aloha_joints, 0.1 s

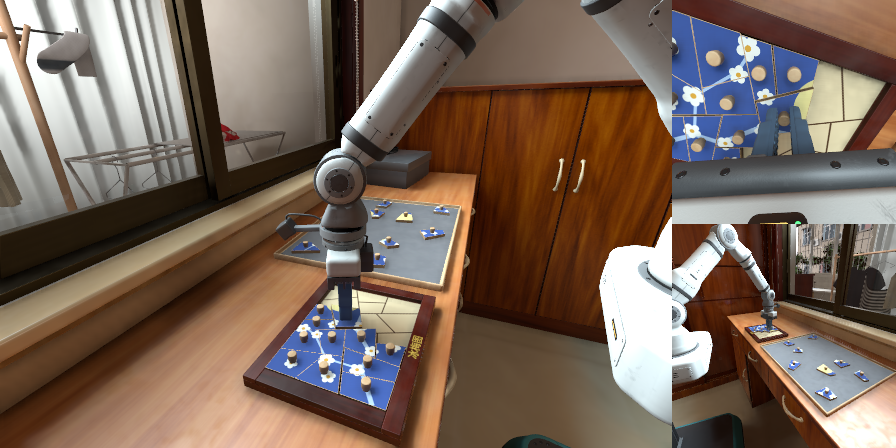R joints -29 40 103 0 38 -3, 529 263 41, -1 0 -100, 53 -85 0, 11. Torso joints 485. Camera 289 633 369, 53 -76 -37, -83 -56 -3
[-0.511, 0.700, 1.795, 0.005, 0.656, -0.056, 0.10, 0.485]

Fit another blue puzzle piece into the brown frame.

[-0.513, 0.706, 1.796, 0.005, 0.650, -0.054, 0.00, 0.485]
